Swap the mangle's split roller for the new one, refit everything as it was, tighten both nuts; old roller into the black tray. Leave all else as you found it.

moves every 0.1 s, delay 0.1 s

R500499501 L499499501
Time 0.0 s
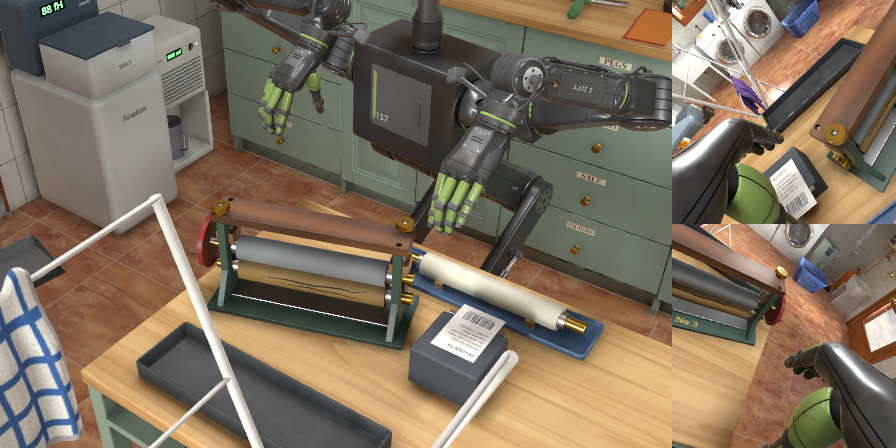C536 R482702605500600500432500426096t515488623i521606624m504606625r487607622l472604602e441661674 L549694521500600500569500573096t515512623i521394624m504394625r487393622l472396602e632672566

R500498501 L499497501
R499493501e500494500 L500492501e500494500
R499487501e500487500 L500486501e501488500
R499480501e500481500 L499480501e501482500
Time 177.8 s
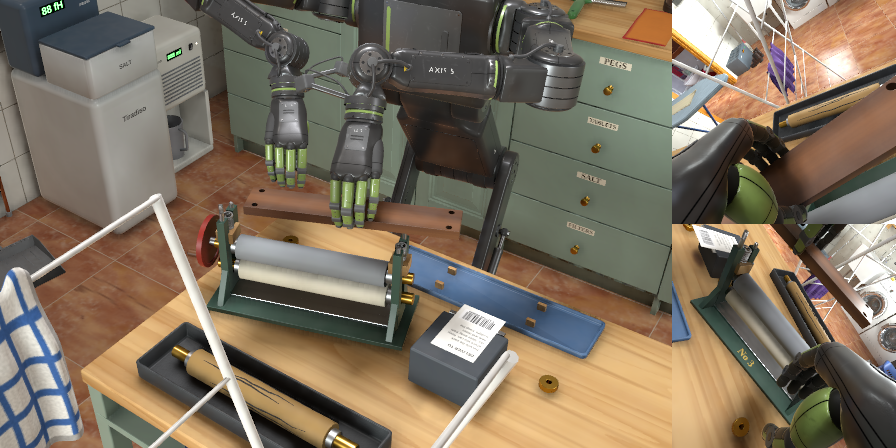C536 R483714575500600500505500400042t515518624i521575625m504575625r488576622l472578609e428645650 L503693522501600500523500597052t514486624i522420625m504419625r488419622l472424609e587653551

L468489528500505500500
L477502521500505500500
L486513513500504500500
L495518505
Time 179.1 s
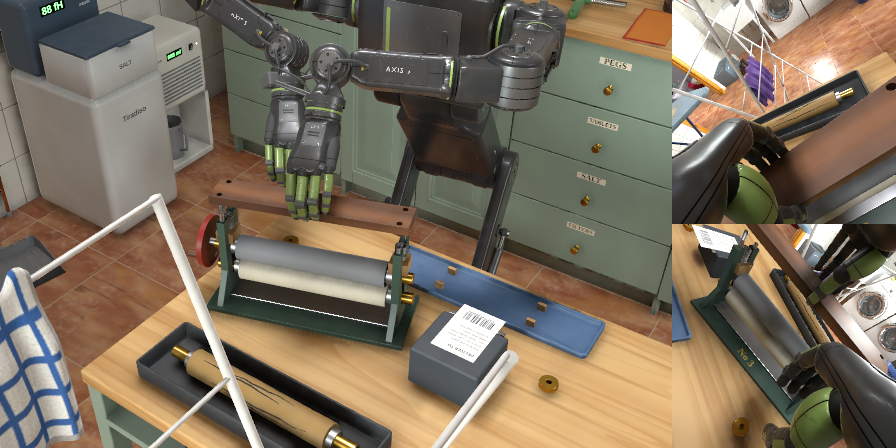C536 R483714575500600500505500400042t515518624i521575625m504575625r488576622l472578609e428645650 L488701533501600500529500596052t514486624i521420625m504419625r488419622l472424609e572656554

L501509501
L501512501t503458487i499523495m501512497
L501513501e498504500
L501512501t504457486i500524495m501513497r500506500
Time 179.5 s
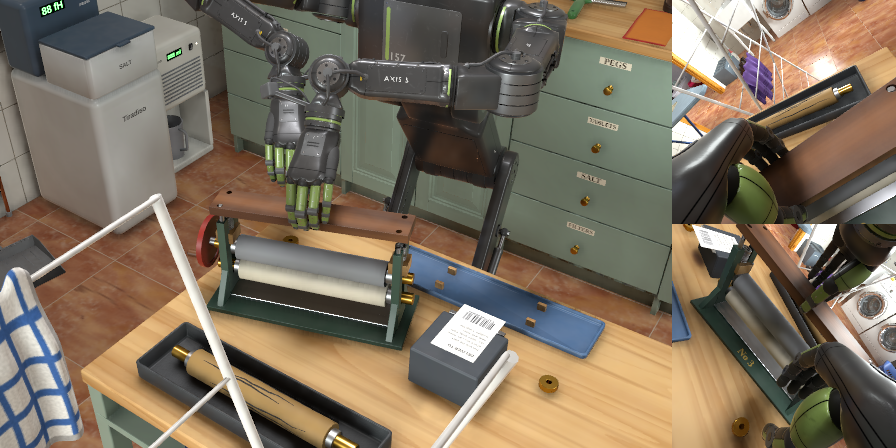C536 R483714575500600500505500400042t515518624i521575625m504575625r488576622l472578609e428645650 L488705533501600500529500596052t514486624i521420625m504419625r488419622l472424609e572658554

L501509501
hold
L501500501
hold
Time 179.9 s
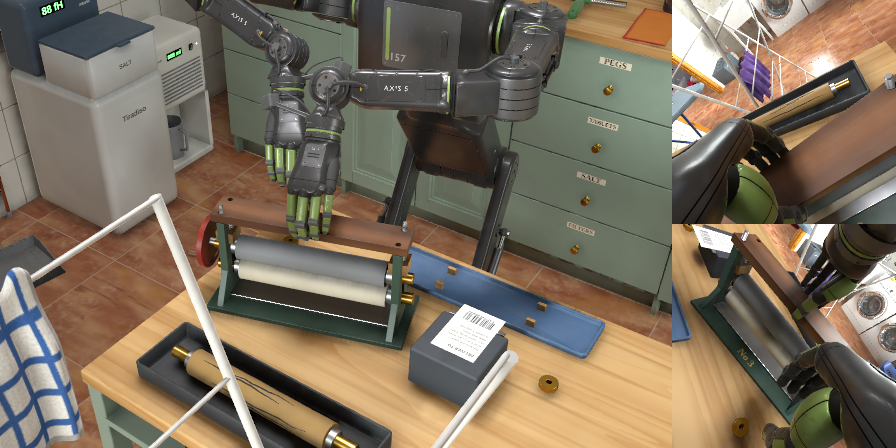C536 R483714575500600500505500400042t515518624i521575625m504575625r488576622l472578609e428645650 L488710533501600500529500596052t514486624i522420625m505419625r487419622l472424609e572659554

hold
L501500501t502477496i499513499m500507499r500503500
Lt500501500i500501500m500501500r500501500
Lt500502500i500498500m500498500r500498500l500498500
Lt500504500i500496500m500496500r500496500l500495500
Lt500511499i500490500m500490500r500489500l500488500
Lt501510500i500490500m500490500r500492499l500488499
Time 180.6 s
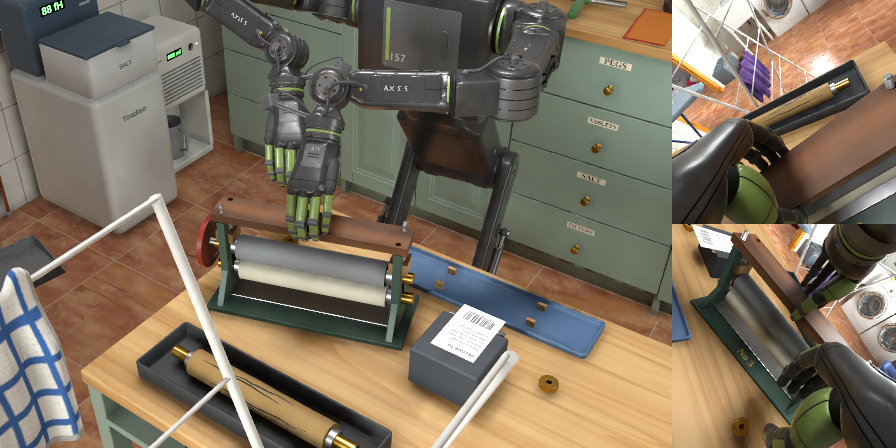C536 R483714575500600500505500400042t515518624i521575625m504575625r488576622l472578609e428645650 L488710533501600500529499596058t514489624i521417626m505417625r487417622l472422610e572659554

Lt501505500i500497500m500497500r500498499
Lt501499500i500502500m500502500
Lt500497500
hold
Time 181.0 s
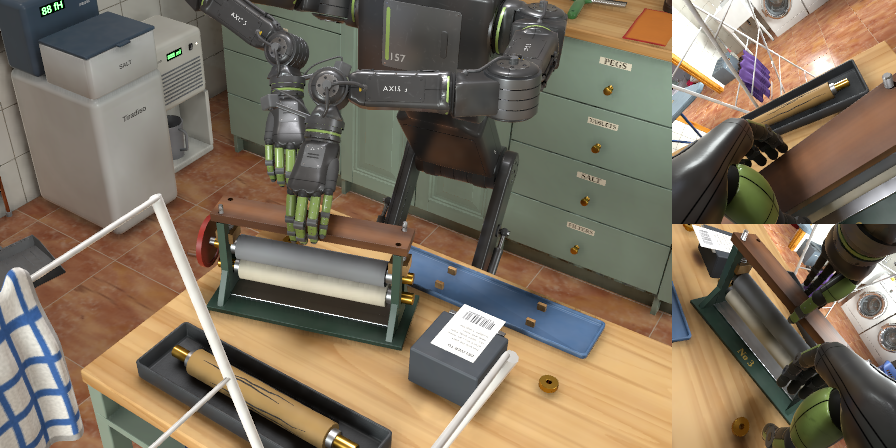C536 R483714575500600500505500400042t515518624i521575625m504575625r488576622l472578609e428645650 L488710533501600500529499596072t515497624i521410626m505410626r487411621l472410609e572660554

hold
Lt500499500
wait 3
R497502501500501500500 L501493500
R493505501500502500500 L502485500
R491512502500507500500 L502473500
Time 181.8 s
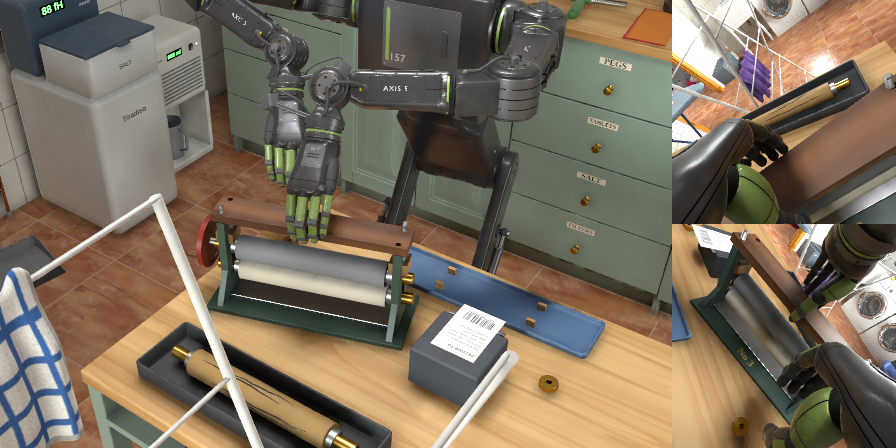C536 R483714575500600500504500400042t515518624i521575625m504575625r488576622l472578609e427645650 L488709533501600500529500596069t515495624i521411626m505411626r487411621l472410609e572659554

R492518502499513500500 L505464499t500493500i500505500m499506500r500506500l500506501
R496522501500516500500 L513464494t500487500i500511500m499512500r500512500l500512501
R500524500500516500500e504510482 L523469489t500488500i500511500m500512500r500512500l500506500
R502528500500514501500 L535483483t500495500i500501500m500501500r500505500l500504500
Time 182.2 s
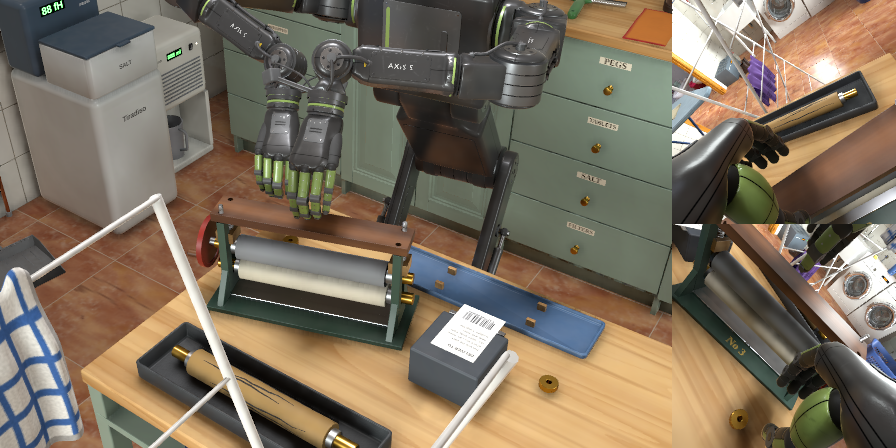C536 R479721575501600500488500401042t515518624i521575625m504575625r488576622l472578609e427650649 L490696532501600500529500596057t515489624i521417626m504417626r487417621l472416610e574653554

R502533500500511501500 L543496478t501480496i499510498m500505498r500502500l500503500e540499491
R501536500500506500500 L547506476t500496499i500505499m500503499r500501500e544504492
R501534501 L547508476t501483496i500513498m500509498e543508494
R501526502 L548510476501499500500t499509502i500497501m500500501e545509497
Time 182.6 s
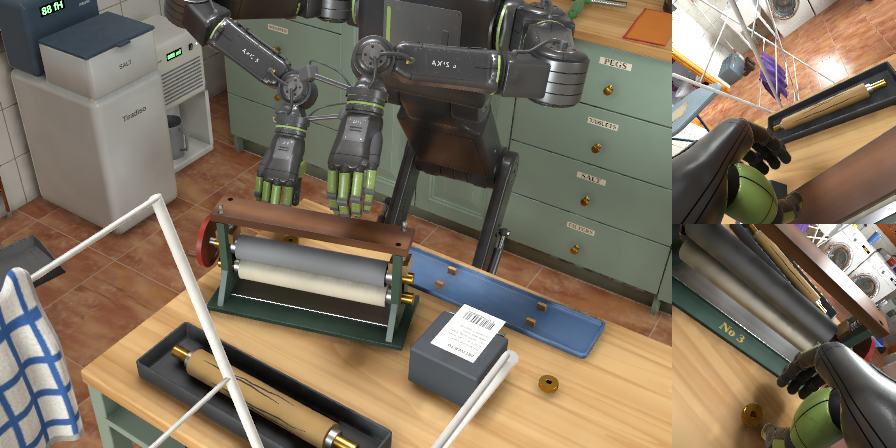C536 R479735575501600501472501404042t515518624i521575625m504575625r488576622l472578609e428657641 L507693523501600500529500596032t516473622i521427625m504425624r487423621l472422609e591652551

R500515501 L548509476i500496501
R500507501 L548509476500500500500
L547509476
L547510476
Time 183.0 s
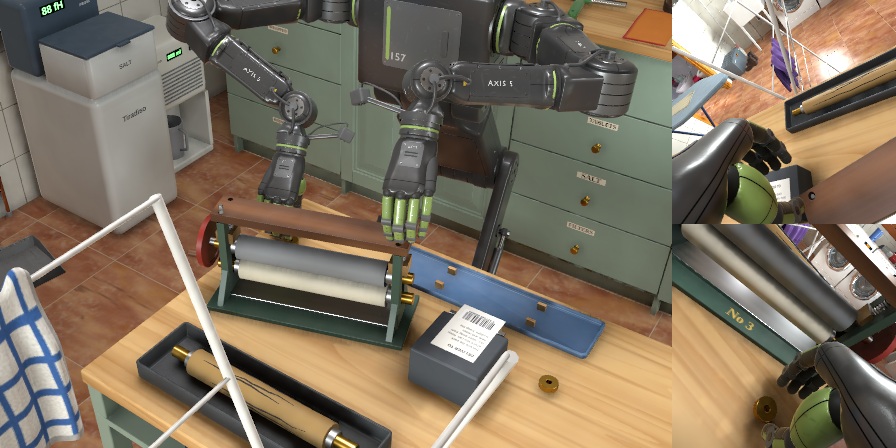C536 R479744575501600501472501404042t515518624i521575625m504575625r488576622l472578609e429663640 L527697512501600500528500596040t515480624i521425625m504425625r487424622l472422609e610656551

L547509476e535508508
L547509476e534507510
L547509477e529505510
L547510476
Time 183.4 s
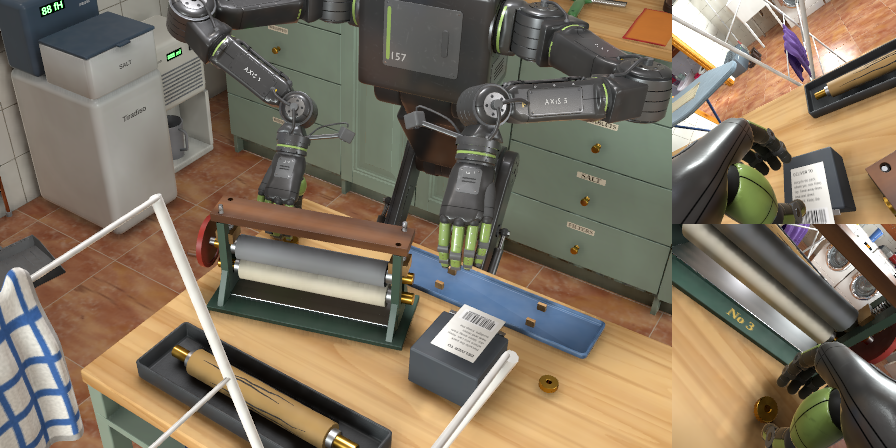C536 R479744575501600500472501404042t515518624i521575625m504575625r488576622l472578609e429663640 L548702501501600500529500596041t514481624i521425625m504425625r487424622l472422609e626660555

L546509476
L546513477
L545518478
L539526481
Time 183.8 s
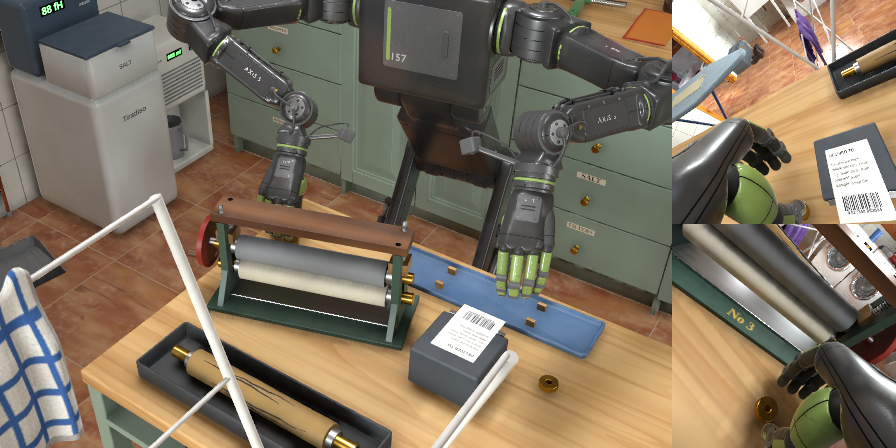C536 R479744575501600500472501404042t515518624i521575625m504575625r488576622l472578609e429663640 L571708489501600500528500596042t514481624i521425625m504425625r487424622l472422609e639665561

L532535484
L523543489e505511503
L515548494
L507546498
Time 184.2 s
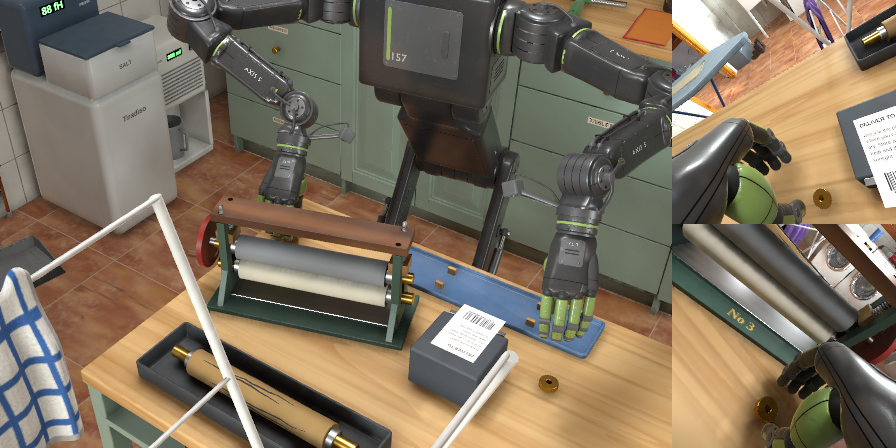C536 R480744575501600500472501404042t515518624i521575625m504575625r488576622l472578609e429663640 L583725483501600500528500596042t514481624i521425625m504425625r487424622l472422609e642670562

L502542500
L499530501
L499518502
L499507502
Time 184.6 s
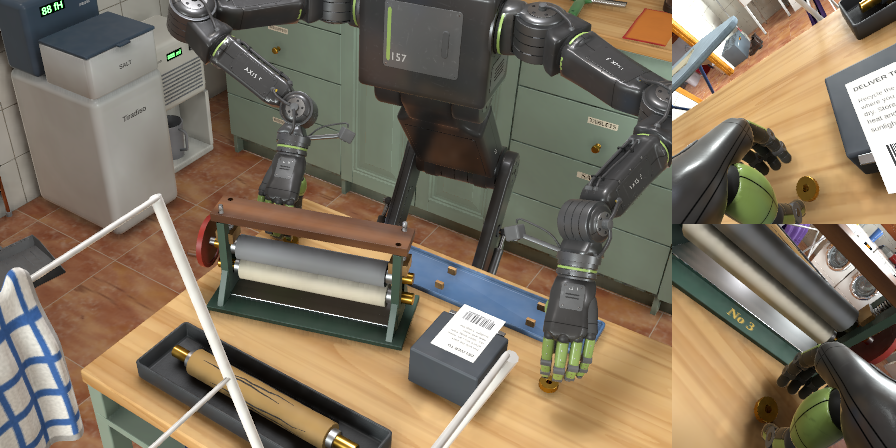C536 R479744575501600501472501404042t515518624i521575625m504575625r488576622l472578609e429663640 L584741482500600500528500596042t514481624i521425625m504425625r487424622l472422609e640675562

hold
hold
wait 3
L498497502
hold
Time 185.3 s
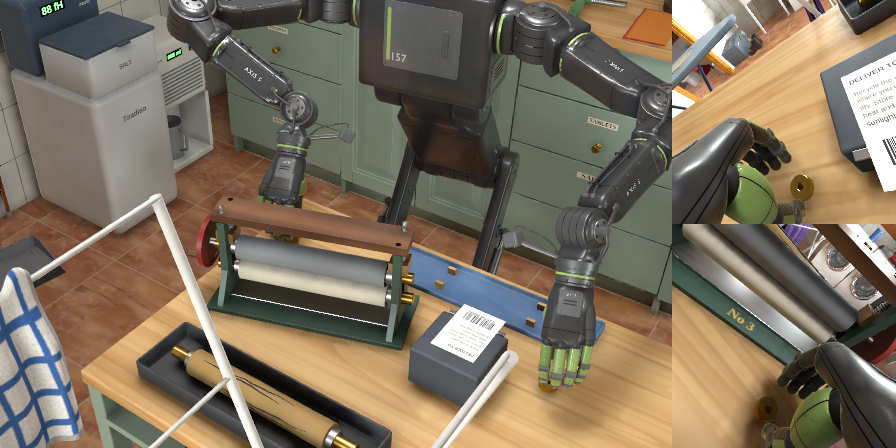C536 R479744575501600500472501404042t515518624i521575625m504575625r488576622l472578609e429663640 L584743482501600500528500596042t514481624i521425625m504425625r487424622l472422609e640676562

L499498501
hold
hold
R500504501 L500503502
R500509501 L500509502
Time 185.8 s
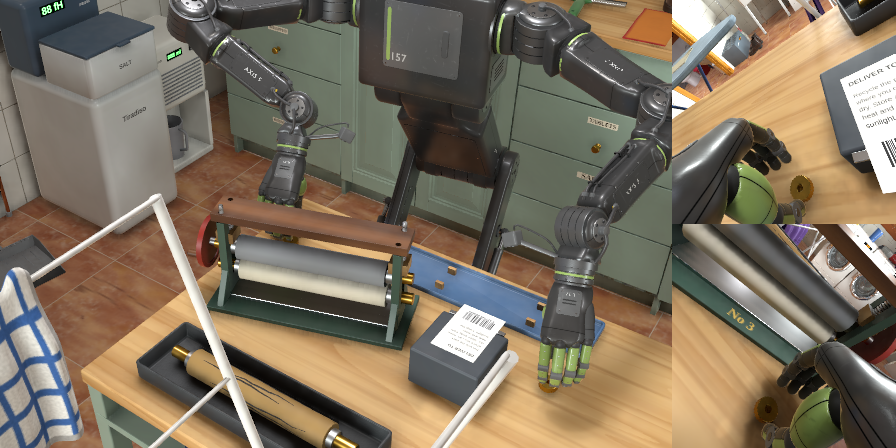C536 R479744575501600500472501404042t515518624i521575625m504575625r488576622l472578609e429663640 L584742482500600500528500596042t514481624i521425625m504425625r487424622l472422609e640676562

R500514501 L500514502
R501517501t500506500i500494500m500494500r500493500l500494500 L500517502t501493500i500506500m500506500r500506500l500505500
R500515501t500512500i500488500m500488500r500487500l500488500 L500515502t501487500i500512500m500512500r500512500l500511500
R500511501t500512500i500488500m500488500r500488500l500488500 L500511501t500488500i500512500m500512500r500512500l500511500
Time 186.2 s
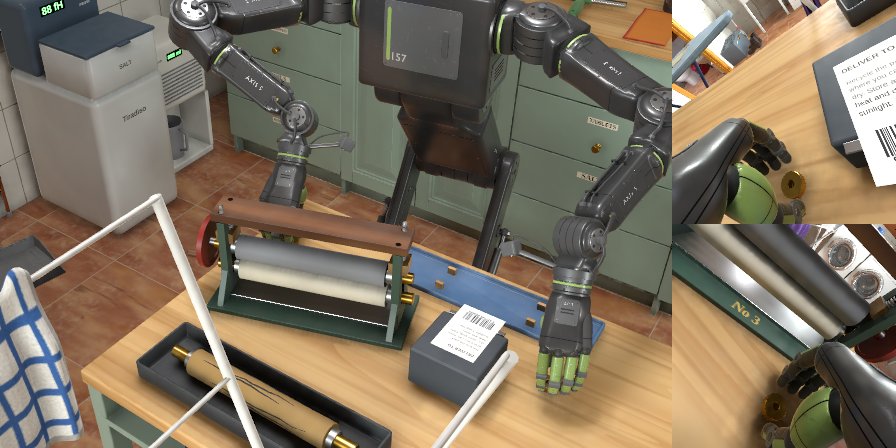C536 R480750575501600501472501404036t515521624i521572625m504572625r488572622l472575609e429668638 L584750483500600500528500596035t515478625i521428625m504428626r487427622l472425610e639679561

R500505501t500502500i500498500m500499500r500494499l500494500 Lt500494499i500503499m500501499r500506500l500506500
Rt501509497i500496498m501499498r500497499l500497500 L500501502t501486496i500505498m500502498r500503500l500504500
Rt502519494i500491497m501496498l500498500 Lt502477491i499509496m500505497
R499500501t502523492i499488496m501493498 L500499501t502481493i499509497m501507498
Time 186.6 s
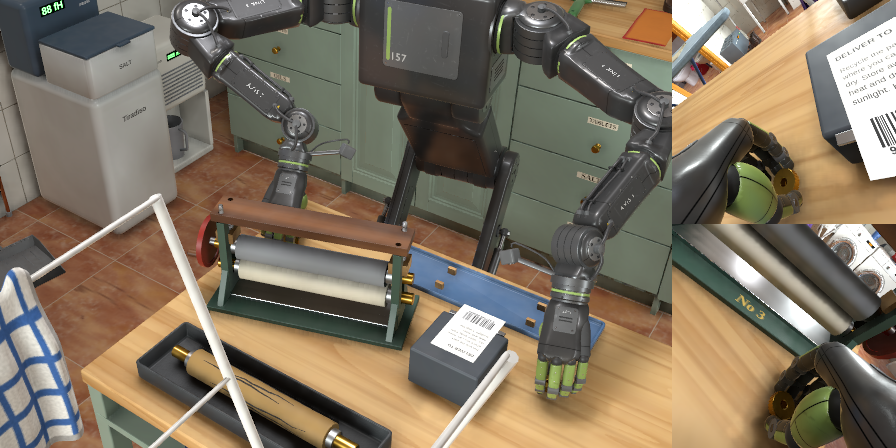C536 R480752575501600500472501404024t515527624i521566625m504567625r488563621l472566609e430669638 L584752483500600500528500596022t515471624i521435625m504432625r487436622l472434610e638679561

Rt501518494i499490497m500494498 Lt501486496i499508498m501507498r500501500
Rt501514496m500493498r500499500l500499500 Lt500489497i500508498
hold
Rl500499500 Lt500487496m500506498
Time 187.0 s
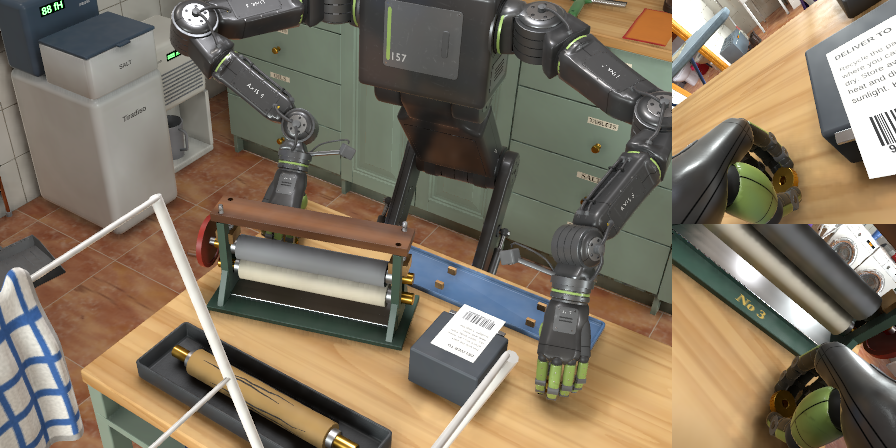C536 R480753575501600500472501404021t515530624i521565625m504567625r488561621l472564609e430669638 L584752483500600500528500596020t516469624i521435625m504433625r487438622l472436610e638679561

Ri500491498
L500499501
hold
hold
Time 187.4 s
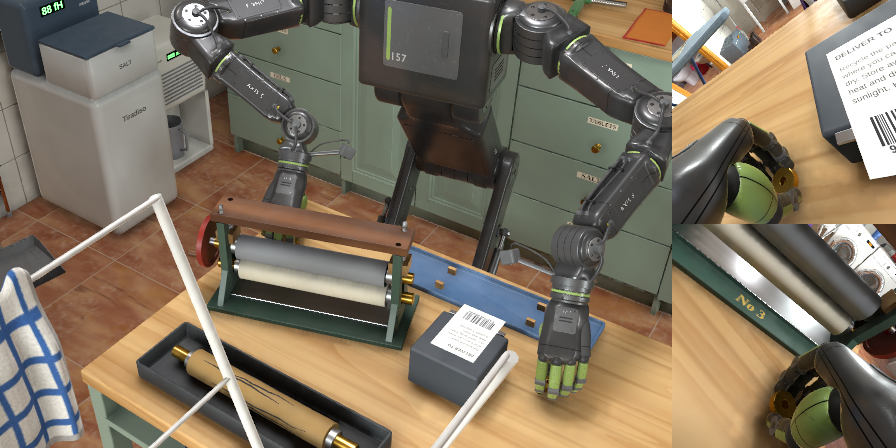C536 R480753575501600500472501404021t515530624i521565625m504566625r488561621l472563609e430669638 L584752483500600500528500596020t516469624i521435625m504433625r487438622l472436610e638679561

R500493501e501493498 L500494501
R500485501 L499487501
R500471501 L497476502t499486496i499508498m501508498r500501500l500502500
R500460502 L494467506e504486500
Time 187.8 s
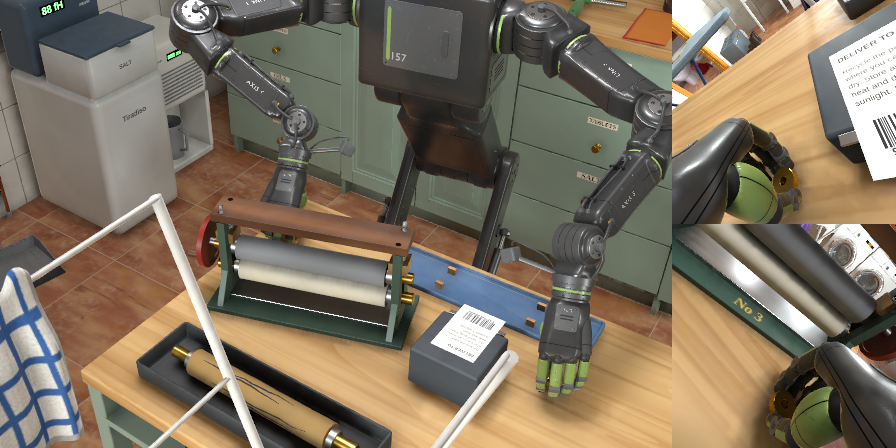C536 R480749575501600501472501404021t515530624i521565625m504567625r488561621l472563609e429665639 L584749482501600500528500596020t516469624i521435625m504433625r487438622l472436610e639677562

R499450500t502517495i499490497e498468509 L486462513t500484495i499509498r500501500
R496446497t502519493i499488496m500492497e500465510 L477462519t501481493i500510497m500510496
R492446490t502522493i499487496e501466511 L470464523t502478492
R488448484m501491497e503472509 L467467526i499510496
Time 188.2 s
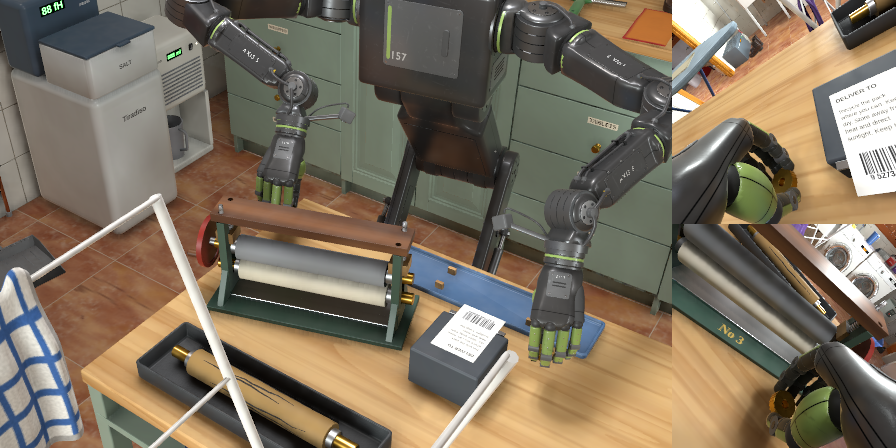C536 R479727574500600500472500404021t515530623i521565625m503566625r488561621l472563609e429651644 L577733488500600500528500596019t515468623i521437625m503433625r487439622l472438610e641671562

R483452478i499486496m501490497r500499500l500499500e504477506 L466468527i499511496m501511496r500501500
R479457472e504483502 L466469528
R476463468e506487496 L466469528
R474466465e507490492 L466468527
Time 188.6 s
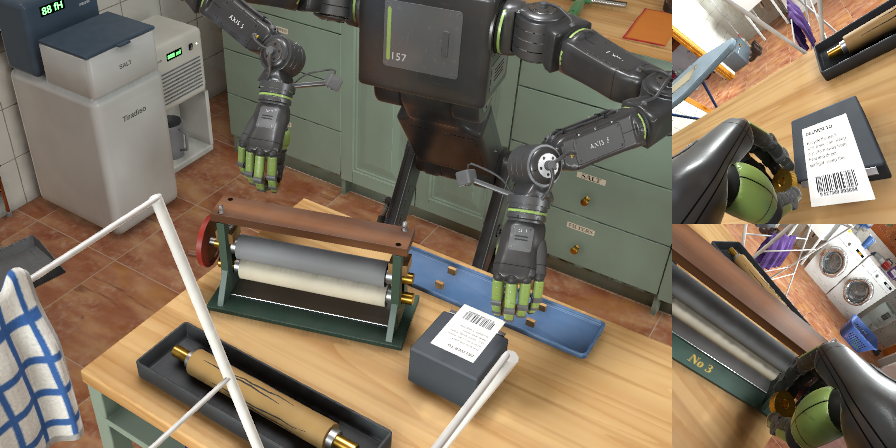C536 R472710564500600501472501404021t515530624i521565625m504566626r488560621l472562609e430644645 L564722498501600499528500596018t515468623i521437624m503433625r487440622l472438610e638668560

R472468463t503523492e509493487 L466468527
R472471464500501499500e510495484 L467469527
R475475467 L466468528
R478481471499500500500 L466468528
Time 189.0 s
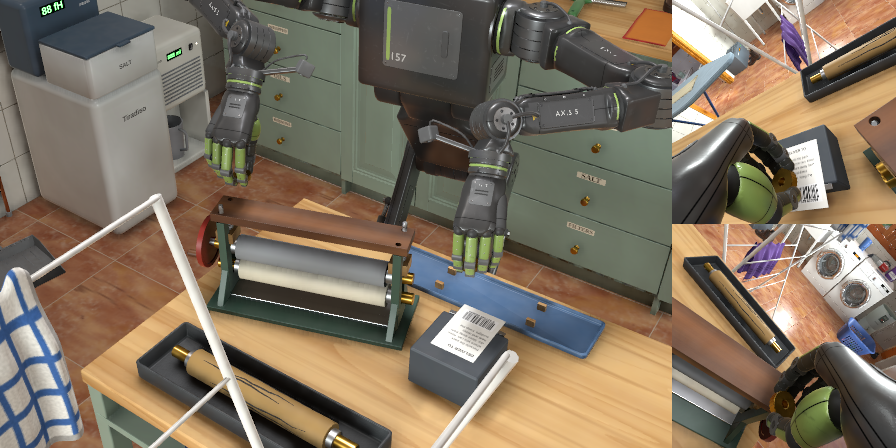C536 R461697548501600501472501404021t515530624i521565625m504566626r488560621l472562609e433640640 L550709509501600500528500596018t515468623i521437625m503433625r487440622l472438610e630663556

R484497480 L467469528
R490510488 L468470527
R495516495 L471476524
R498513499 L476484520
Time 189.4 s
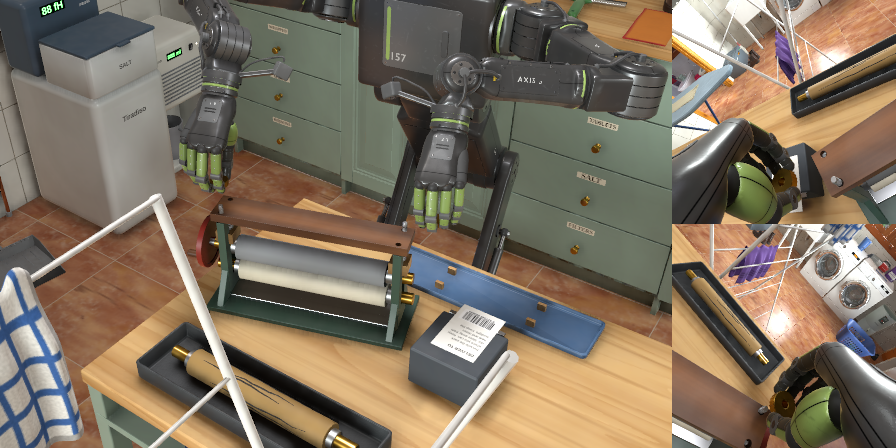C536 R454695538501600501472501404021t515530624i521565625m504566626r488560621l472562609e436642635 L536696521501600500528500596018t515468623i521437625m503433625r487440622l472438610e619657553

R500508501 L484499515e485494498
L491511509e490502498
L496515505e496507498
L499513502
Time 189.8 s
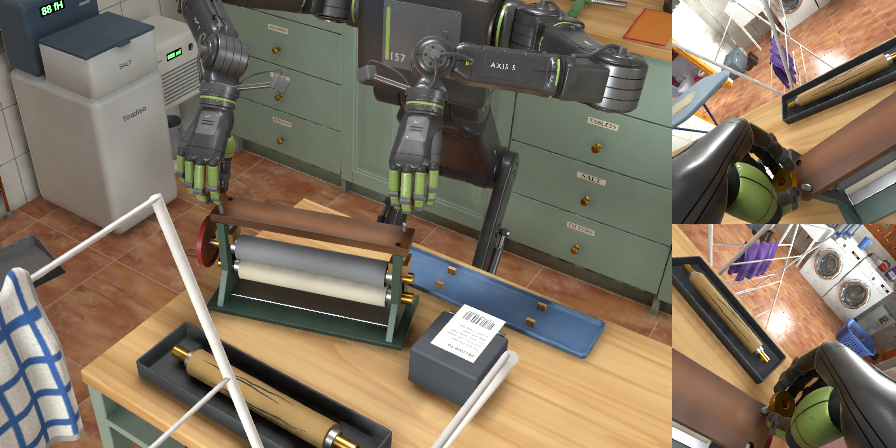C536 R453699537501600500472501404021t515530624i521565625m504566626r488560621l472562609e436644634 L528695527501600500528500596018t515468623i521437625m503433625r487440622l472438610e611655551

L501507501
L501502501
hold
hold
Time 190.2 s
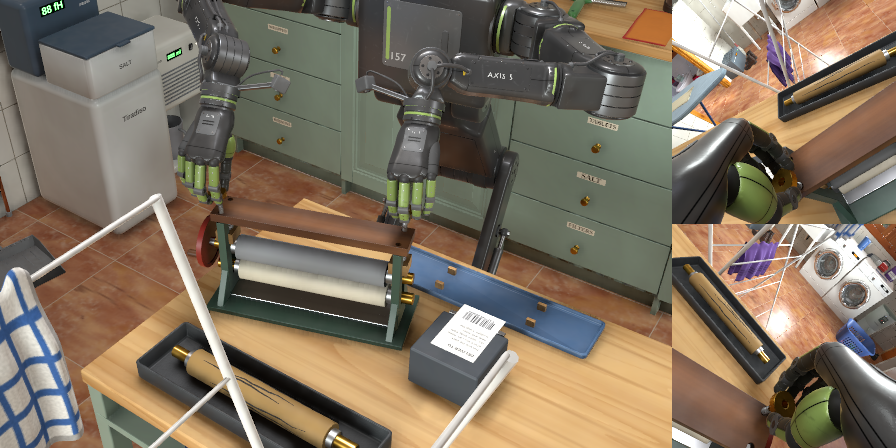C536 R453699537501600500472501404021t515530624i521565625m504566626r488560621l472562609e436644634 L527699527501600500528500596018t515468623i521437625m503433625r487440622l472438610e611657551

R501499501 L500499501498500499500
R503502501 L499500501496500496500
R503504501500499500500 L498501501495500495500
R502504501 L498502501
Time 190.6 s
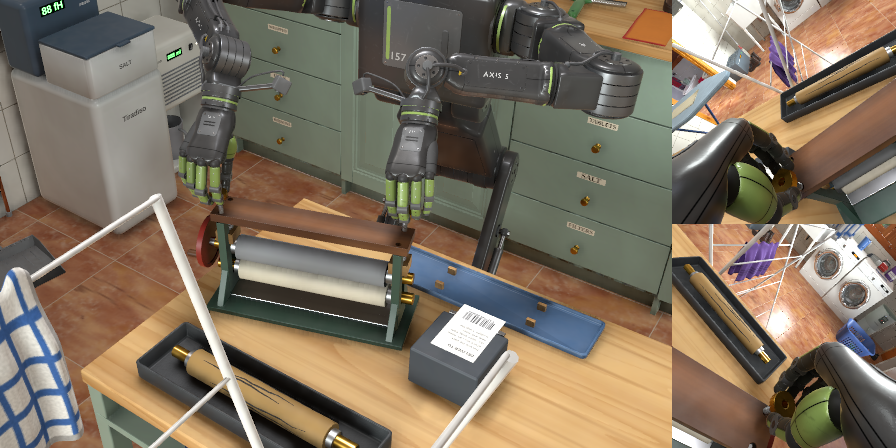C536 R454700537501600500472501404021t515530624i521565625m504566626r488560621l472562609e436645634 L527699527505600495529503596018t515468623i521437625m503433625r487440622l472438610e609656551

R501502501 L500503501
R501501501 L501502501t501479493i499511497m501512496
R501501501 L501501501
L501501501
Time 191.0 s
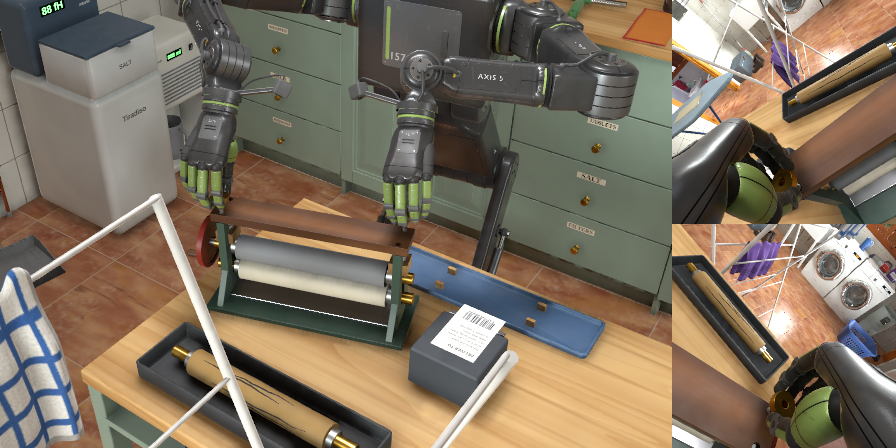C536 R454701537501600500473501404021t515530624i521565625m504566626r488560621l472562609e436645634 L527700527506600495528503596018t515468624i521437625m503433626r487440622l472438610e608656551

R500501501 L501501501
R500501501 L501500501
R500501501 L500501501
R501501501 L500501501
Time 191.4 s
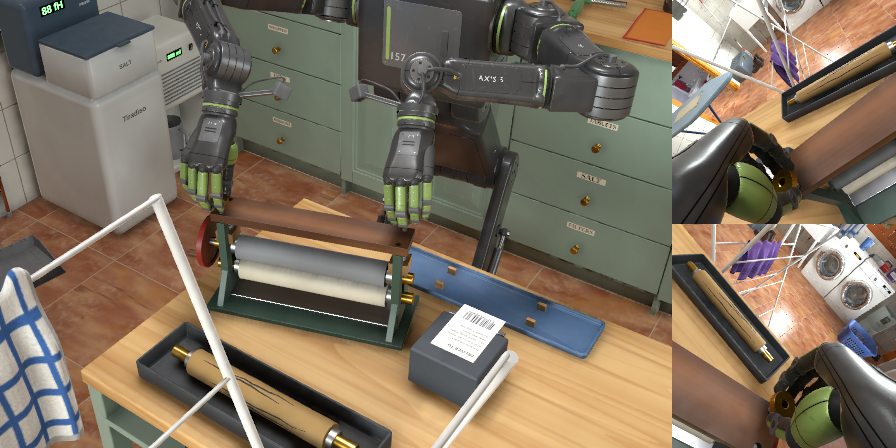C536 R454702537501600500473501404021t515530624i521565625m504566626r488560621l472562609e436646633 L527701527506600495528503596018t515469624i521437625m503433626r487440622l472438610e608657551

R501502501 L500502501
R501502502 L500502501
R500502502 L501503501
R500503501 L501503501
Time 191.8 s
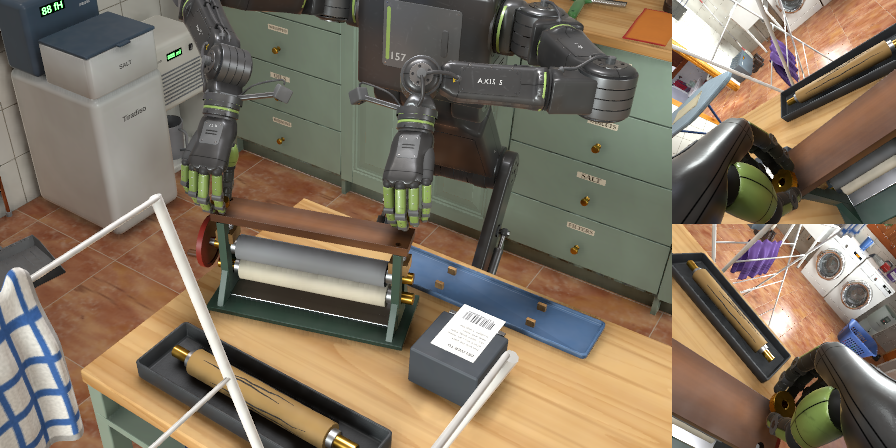C536 R454704537501600500473501404021t515530624i521565625m504566626r488560621l472562609e435646634 L527703527506600495528503596018t515469624i521437625m503433626r487440622l472438610e608658550

L500502501
R501500501
L500499502
hold
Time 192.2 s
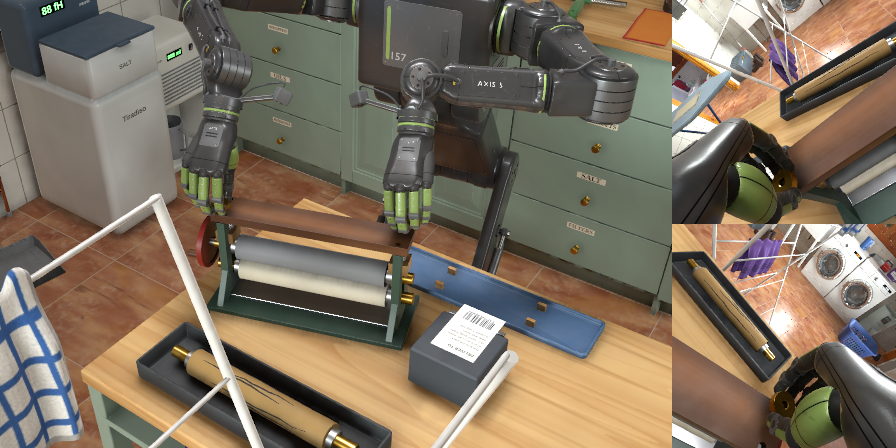C536 R454704537501600500473501404021t515530624i521564625m504566626r488560621l472562609e435647633 L527704527506600495528503596018t515469624i521437625m503433626r487440622l472438610e608658550

R500499501
Rt502514496i500492498m500494498 Lt500487496i500506498m501508497
Rt500502500i500499500m500499500 Lt500498500i500501500m500501500
Rt500499500i500502500m500502500r500502500l500502500 Lt500502500i500498500m500498500r500498500l500498500
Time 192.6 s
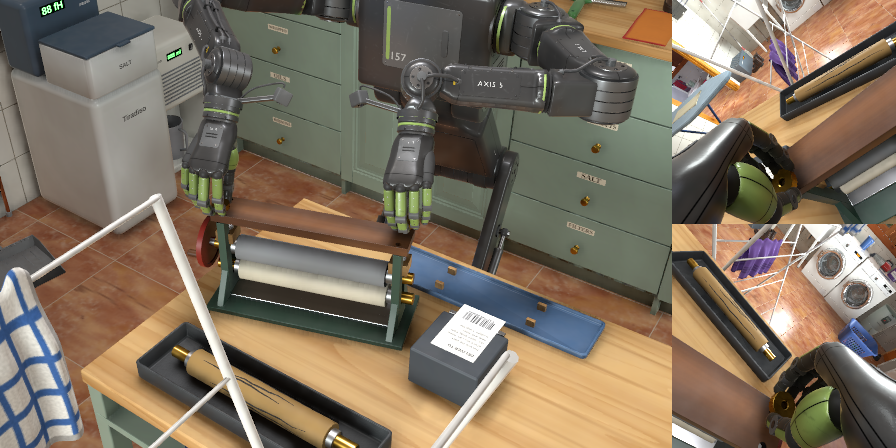C536 R454705537501600500473501404021t515529624i521564625m503566626r488560621l472562609e435647633 L527704527506600495528503596019t515469624i521437625m503433626r487440622l472438610e608658550

Rt500497500i500504500m500504500r500504500l500504500 Lt500504500i500496500m500496500r500496500l500496500
Rt500494500i500507500m500507500r500511500l500510500 L500499501t500508500i500493500m500493500r500489500l500490500
Rt500493500m500505500r500510500l500511500 Lt500508500i500493500m500494499r500489500l500490500
Rt500495500r500508500 Lm501499499l500492500
